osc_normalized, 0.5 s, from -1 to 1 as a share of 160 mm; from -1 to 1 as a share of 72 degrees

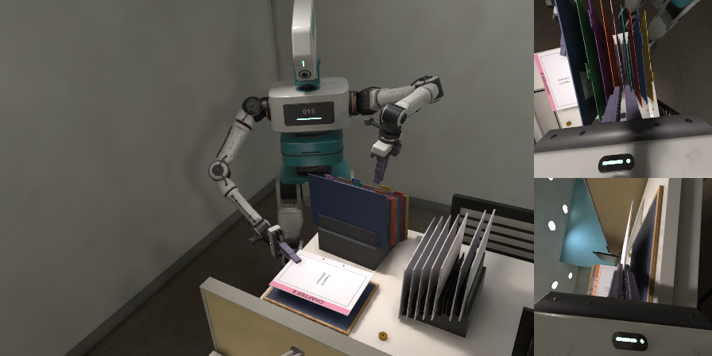R 595 -55 807, 81 59 0, 0 1 -100, 3. L 475 244 1077, -15 -15 -98, -84 54 5, 11. Base. Camera 1846 84 1891, -86 -15 -50, -11 99 -11

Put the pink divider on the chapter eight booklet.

[-0.005, -0.001, -0.063, -0.025, -0.007, 0.000, 1.00, -0.002, 0.000, -0.015, 0.000, 0.000, 0.000, 0.83, 0.000, 0.000, 0.000]
